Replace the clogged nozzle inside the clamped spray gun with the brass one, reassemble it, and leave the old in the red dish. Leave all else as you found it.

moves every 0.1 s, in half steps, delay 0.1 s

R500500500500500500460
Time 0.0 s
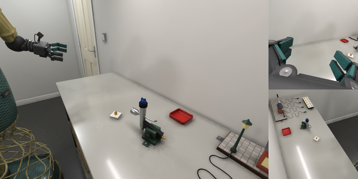C525 R395526441592524530523528407112e356421347

R510502492502504504460e528506487
R527504479504508508460e551512470
R551506460507514516460e558514450
R568508444509522520477e560516430
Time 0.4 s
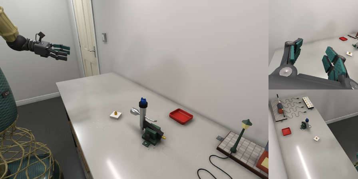C525 R399527438592528527518531407066e361422344

R576508437511526524500e563520420
R580510437513526526500e559524414
R582510435513526526500e555526410
R580512435511526526500e553532412
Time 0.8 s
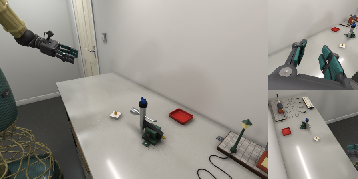C525 R416529424589543513494541409048e374426327

R580508435511526526500e549534412
R582508435513526526500e545536413
R580510437513526524500e541540419
R580510437511526524500e537542423
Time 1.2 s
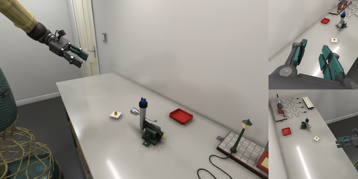C525 R434531410580560502469545416048e385434308

R580508437511526526500e534544427
R580508437511526526500e532544429
R580510437513526524500e530546435
R580510437511526524500e528546441
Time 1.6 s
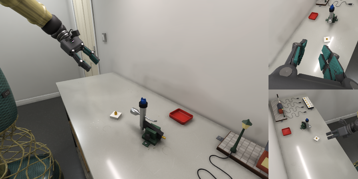C525 R451534395567574494445543429048e392444292

R580508437511526524500e528546447
R580508437511526524500e526546453
R580508437513526524500e525546459
R580508437513526526500e525544465
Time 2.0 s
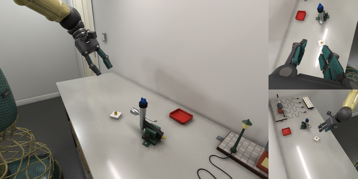C525 R468536381549586490425537445048e398454280

R580508437511526526500e527544471
R580510439511526524500e529542479
R580512439511526524500e531542483
R578512439511526524500e530540489
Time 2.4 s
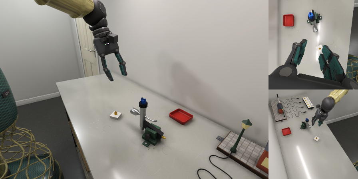C525 R486538367529595491410524465048e404464273

R580516439511526524500e532542495
R580518439511526524500e534542501
R574520442511524524500e534540507
R566520450509522520500e532536509
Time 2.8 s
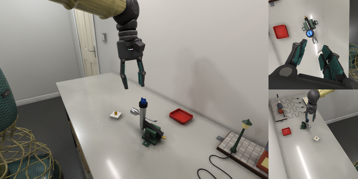C525 R503542354509600496402508485048e411473272

R545514468508542512500e522520513
R518506487504574504500e503492516
R500498500500596500500e491474518
R496494502498604498500
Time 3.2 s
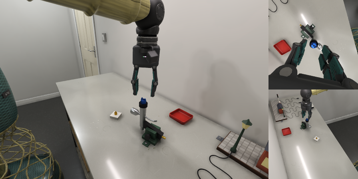C525 R511545347499600501403499525048e416477274

R498498502498606500500e487466524
R500500500498604500500
R500500500500606500500e487468526
R498496502500606500500
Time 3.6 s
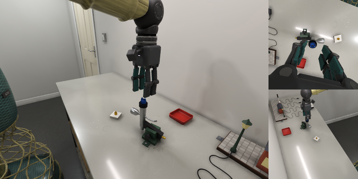C525 R511545347500600500450500586048e413470279

R498498502500604500500e487466530
R500498502498604500500
R500500500498604500500e487466536
R498498500500604500500
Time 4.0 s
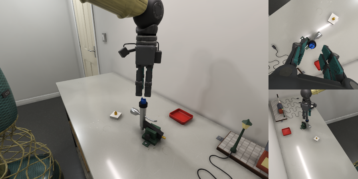C525 R511544348500600500526500597048e410462286

R498498500500604500500e485466540
R498498500500604500500
R500500502498606500500e484468551
R500498502498606500500
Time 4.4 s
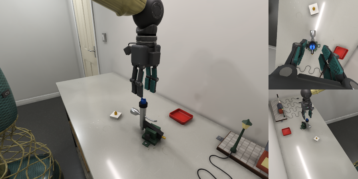C525 R510544347500600500586500551048e407455295

R500498500500604500500e484470557
R500498500500604498500e484470557
R498500500498606498500
R498498502500604500500e486476566
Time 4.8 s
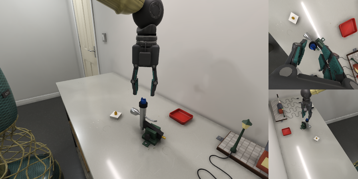C525 R510544347500600500597500476048e404448307

R500498502500604500500
R500500498500604500500e488484570
R500500500498576500500
R498498502498536500500
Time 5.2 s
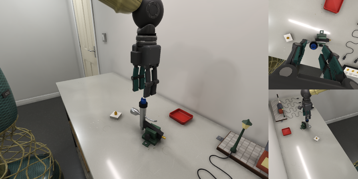C525 R510544347500600500554500416048e401444322

hold
hold
R500504500500500500500
R500522500500506500500e506502514
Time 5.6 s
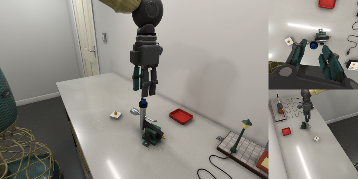C525 R510544347500600500547500411048e400443326

R498542498500512500500e509506534
R500550496500514500500e508508548
R498548496500514500500e510510550
R500534496e507508542
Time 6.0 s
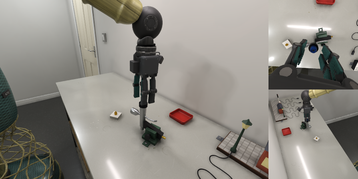C525 R510553347500600500539500408048e402444332

R500518498e503506528
hold
hold
hold
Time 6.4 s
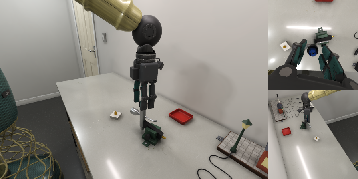C525 R510557346500600500537500407048e403446338

R498500502500500500460
R498500502500500500460
R500500500500500500460
R500500500500500500468
hold
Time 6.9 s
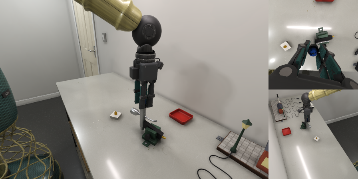C525 R510557347500600500537500407029e403446338

hold
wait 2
R500500500500456500500
R500500500500410500500
R500500498500390500500e509506416
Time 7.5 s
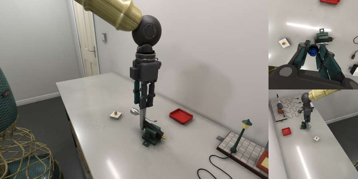C525 R510557347500600500556500417029e403446336

R500500500500390500500
R500500500502388500500
R500500500502390500500e513520418
R500500500500392500500
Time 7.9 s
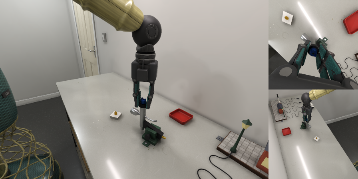C525 R510557347500600500599500484029e405447320

R500500502502390500500e515528420
R500500502502390502500
R500500502500390502500e516534431
R498500502500390500500
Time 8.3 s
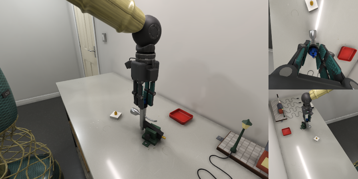C525 R510557347500600500579500561029e408453304

R498500502502390500500
R498500502500392502500e516542445
R498500502500392502500
R498500502502390502500
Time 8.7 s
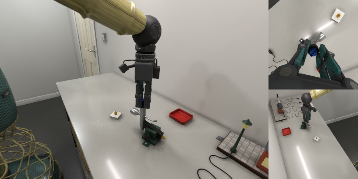C525 R510557347500600500510500600029e411460291

R498500502502392500500e515540456
R498500502502390500500
R498500502500390502500e515542460
R498500502500390500500
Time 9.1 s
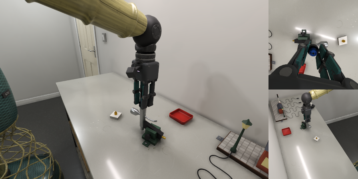C525 R510557346500600500434500575029e413468282

R498500504502390500500
R498500504502392502500e513538474
R498500502500388502500
R498500502502390502500
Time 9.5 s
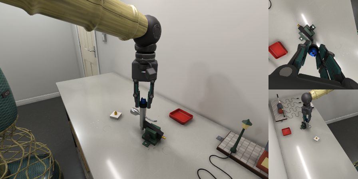C525 R510557346500600500400500504029e416476276

R498500504502392502500e511536478
R498500504500390500500
R498500504500390500500
R498500504500392500500e510530486
